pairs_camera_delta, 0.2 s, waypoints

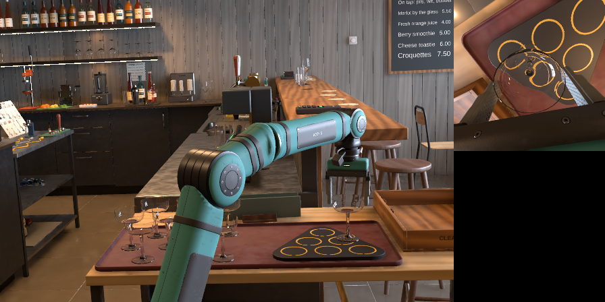R 347 141 1696, 4 98 17, -95 -2 31, 93. Camera 599, -4 -98 -17

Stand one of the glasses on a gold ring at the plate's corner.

position x=+34 y=+12 z=-19 rotation rx=+0.0 ry=+1.0 rz=+0.1 grip=-6
